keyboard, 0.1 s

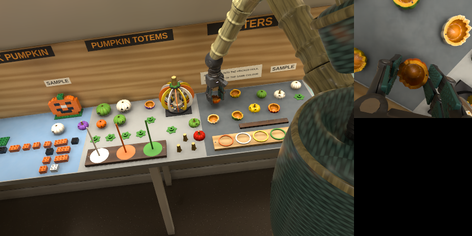R 89 992 1233, 0 100 0, -93 0 -38, 55. Base. Camera 1054, -8 67 74, 99 12 0

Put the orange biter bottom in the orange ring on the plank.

> d1 r9 s17 e8 x2
